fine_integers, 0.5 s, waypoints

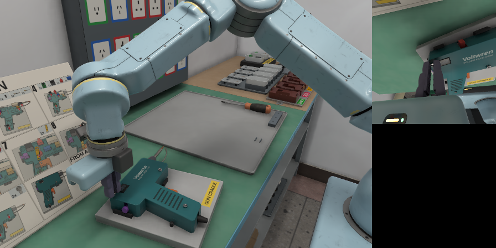R 530 293 66, 0 0 -100, 4 -100 0, 7. Base. Camera 199 555 414, 48 -75 -46, -84 -55 1
53029,29327,6576,-31373,-694,-19,662,0,0,0

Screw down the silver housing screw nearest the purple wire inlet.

52643,29564,6468,-27183,15733,-31,31,2,-5,2
